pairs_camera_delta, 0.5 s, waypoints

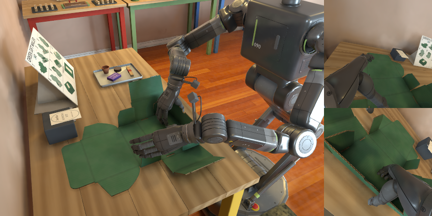R 51 36 1057, 27 66 70, -75 60 -27, 79, tips 15 1 125, 21 95 126, 4 94 125, -13 92 121, -27 91 109. L -31 89 831, -44 6 90, 85 -31 43, 96, tips 15 34 109, 21 -127 110, 4 -127 111, -13 -126 109, -29 -118 90. Base. Camera 1463, -1 -81 -59

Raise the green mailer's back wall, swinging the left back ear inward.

R: position x=+4 y=+8 z=+11 rotation rx=+1.9 ry=+0.7 rz=-1.2 grip=-3 thumb thumb_x=+1 thumb_y=+3 thumb_z=+1 index index_x=+0 index_y=+0 index_z=+0 middle middle_x=+0 middle_y=+0 middle_z=+0 ring ring_x=+0 ring_y=+0 ring_z=+0 little little_x=-1 little_y=+2 little_z=-1 | L: position x=+13 y=+40 z=+38 rotation rx=+0.7 ry=+0.8 rz=-0.9 thumb thumb_x=+0 thumb_y=-14 thumb_z=+10 index index_x=+0 index_y=+17 index_z=+12 middle middle_x=+0 middle_y=+16 middle_z=+12 ring ring_x=+0 ring_y=+15 ring_z=+10 little little_x=+1 little_y=+10 little_z=+9 | base forward=+0 left=+0 turn_left=+0.0
